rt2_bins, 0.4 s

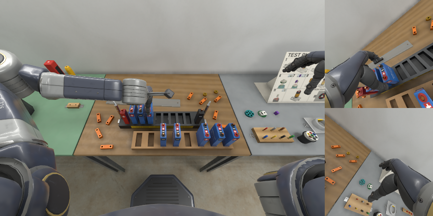R 451 -497 323, 0 -1 -100, 100 1 0, 96, tips 15 -12 123, 21 106 124, 4 106 125, -13 107 122, -28 104 102. L 455 63 167, 0 0 -100, -100 -1 0, 82, tips 15 2 124, 24 -95 125, 6 -95 126, -10 -41 61, -22 -40 55. Base. Head 0 54. Camera 106 -1 627, 58 0 -81, 0 -100 0

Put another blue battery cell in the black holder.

0 128 128 128 128 128 128 0 128 128 128 128 128 128 128 128 128 128 128 128 128 128 128 81 102 153 128 128 128 37 128 128 128 128 128 128 128 128 128 128 128 129 128 127 130 128 128 128 128 128
